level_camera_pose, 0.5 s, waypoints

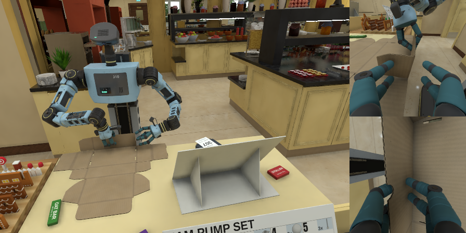R -380 656 1020, 11 94 32, 15 30 -94, 0, tips 18 -11 130, 19 3 129, -19 6 130, -19 -8 129. L -225 640 1045, -92 31 -26, -27 1 96, 56, tips 19 37 131, 19 -35 131, -19 -38 131, -19 37 131. Base. Camera 1491, -1 44 90, 100 3 0
R405664505511594532515530406000t500500500i500500500m500500500r500500500 L444660511408531474473501596056t500500500i500500500m500500500r500500500 B500500500

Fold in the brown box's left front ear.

R405664505511594533515531406000t500518490i500477485m500468476r500528482 L427661513409531474473501596060i500496501r500501500
